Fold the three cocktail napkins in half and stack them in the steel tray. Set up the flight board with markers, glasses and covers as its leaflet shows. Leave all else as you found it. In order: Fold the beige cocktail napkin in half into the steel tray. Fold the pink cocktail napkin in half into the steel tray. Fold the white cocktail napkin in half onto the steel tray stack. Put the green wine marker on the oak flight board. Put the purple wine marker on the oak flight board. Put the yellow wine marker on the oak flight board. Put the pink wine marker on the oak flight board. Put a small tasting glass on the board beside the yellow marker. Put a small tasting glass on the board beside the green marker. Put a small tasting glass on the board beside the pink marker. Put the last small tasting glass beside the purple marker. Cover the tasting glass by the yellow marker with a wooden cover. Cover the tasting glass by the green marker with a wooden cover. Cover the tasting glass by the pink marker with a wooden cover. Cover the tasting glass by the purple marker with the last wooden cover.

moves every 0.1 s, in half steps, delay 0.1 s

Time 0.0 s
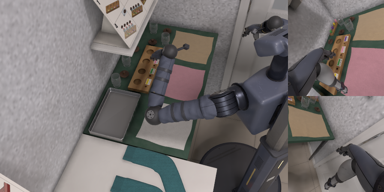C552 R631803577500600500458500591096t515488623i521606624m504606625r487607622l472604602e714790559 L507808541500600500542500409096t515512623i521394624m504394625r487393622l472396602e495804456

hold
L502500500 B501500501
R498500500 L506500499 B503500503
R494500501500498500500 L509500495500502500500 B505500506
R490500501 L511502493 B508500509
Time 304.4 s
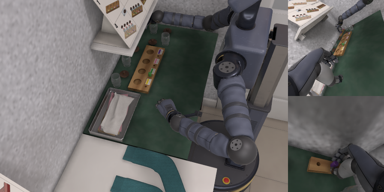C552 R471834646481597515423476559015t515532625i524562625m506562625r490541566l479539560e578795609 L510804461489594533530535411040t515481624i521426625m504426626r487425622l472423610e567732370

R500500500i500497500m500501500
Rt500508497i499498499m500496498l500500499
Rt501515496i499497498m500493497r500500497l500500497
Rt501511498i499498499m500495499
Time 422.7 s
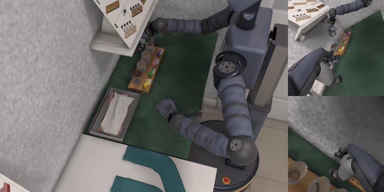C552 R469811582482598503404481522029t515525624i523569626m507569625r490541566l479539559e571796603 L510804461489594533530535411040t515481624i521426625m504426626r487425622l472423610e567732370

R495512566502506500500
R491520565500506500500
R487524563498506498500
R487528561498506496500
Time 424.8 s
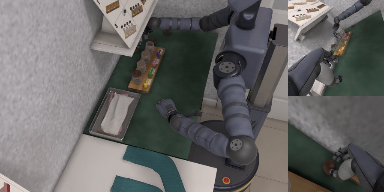C552 R465833608490599503405489529029t515525624i523569626m507569625r490541566l479539559e573794606 L510804461489594533530535411040t515481624i521426625m504426626r487425622l472423610e567732370

R500510500500500500500
R502508500
Re501496506
hold
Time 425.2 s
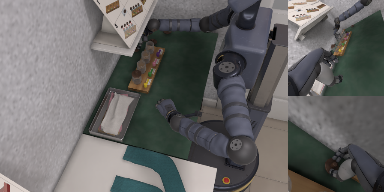C552 R465835608491600503405490530029t515525624i523569626m507569625r490541566l479539559e573794606 L510804461489594533530535411040t515481624i521426625m504426626r487425622l472423610e567732370

hold
hold
Rt500504500i500495500m500496500
Rt500505500i500494500m500495500
R500500500i500494500m500495500
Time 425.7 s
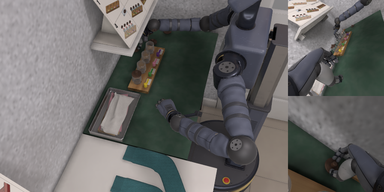C552 R465836608491600503405490530028t515525624i523568626m507569625r490541566l479539559e573794607 L510804461489594533530535411040t515481624i521426625m504426626r487425622l472423610e567732370

Rt500504500i500494500m500495500
Rt500504500i500494500m500495500
Ri500494500m500495500
Rt500504500i500494500m500495500
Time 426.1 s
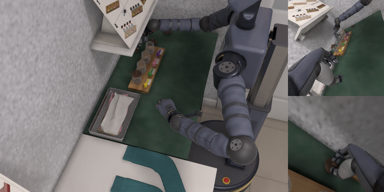C552 R465836608490600503405490530015t515531624i524561626m507562625r490541566l479539559e573794606 L510804461489594533530535411040t515481624i521426625m504426626r487425622l472423610e567732370

Rt500504500i500493500m500495500
Rt500499500i500498499m500497500
Rt500506498i499496498m500497498r500500499
Rt501512496i498495497m499495497r500500497l500500498
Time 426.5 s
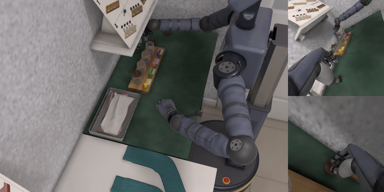C552 R465835608490599503405490530009t515532625i524556627m507558626r490541566l479539559e573794606 L510804461489594533530535411040t515481624i521426625m504426626r487425622l472423610e567732370

Rt502518494i498493497m499494496
Rt502516495r499500497l501500497
Ri499492497m500493497r499500497l501500497
hold
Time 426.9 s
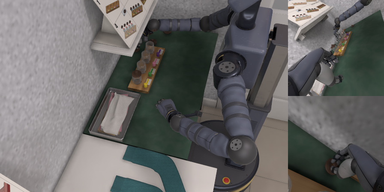C552 R465836608491600503405490530007t515534624i523555625m506558625r490541563l479539557e573794606 L510804461489594533530535411040t515481624i521426625m504426626r487425622l472423610e567732370

Rr500500497l500500498
Rr500501497l500500498
hold
Rt501515495r500501497l500501498
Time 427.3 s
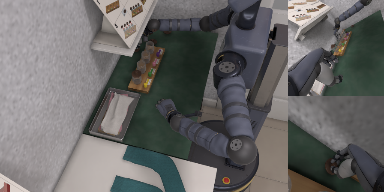C552 R465836608491600503405490530007t515534624i524554625m506558625r490541560l479539554e573794606 L510804461489594533530535411040t515481624i521426625m504426626r487425622l472423610e567732370

R500498500
R500492500
R500486500r500501498l500501499
R500478500
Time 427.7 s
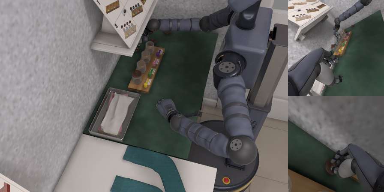C552 R465835608491600503405490530007t515534624i524554625m506558625r490542557l479540552e573794607 L510804461489594533530535411040t515481624i521426625m504426626r487425622l472423610e567732370

R500470500502500502500
R500460498502500504500
R500456496502498504500
R502452496501498506500
